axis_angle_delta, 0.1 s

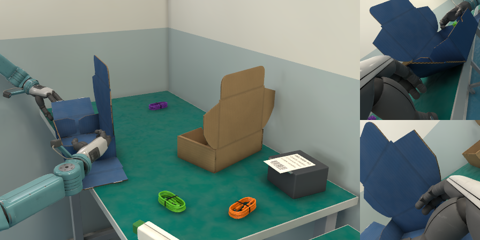R 545 152 883, -23 97 -5, 96 23 14, 54, tips 15 12 124, 21 82 126, 4 82 126. L 433 505 842, 37 -30 -88, -68 56 -47, 36, tips 16 -21 124, 21 -72 125, 4 -72 126. Base. Camera 551 -1036 1374, 22 91 -35, 97 -23 0

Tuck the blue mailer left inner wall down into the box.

right position: -0.2 0.1 -0.8; rotation: -0.12 -0.96 -0.24 0.4; gripper: 6.0; thumb: -1.2 -0.6 -0.2; index: 0.0 0.0 0.0; middle: 0.0 0.0 -0.1
left position: 2.0 -2.0 0.6; rotation: -0.32 -0.29 -0.90 4.6; gripper: 3.6; thumb: 0.0 0.0 0.0; index: 0.0 0.0 0.0; middle: 0.0 -0.1 0.0
base: 0.0 0.0 0.0
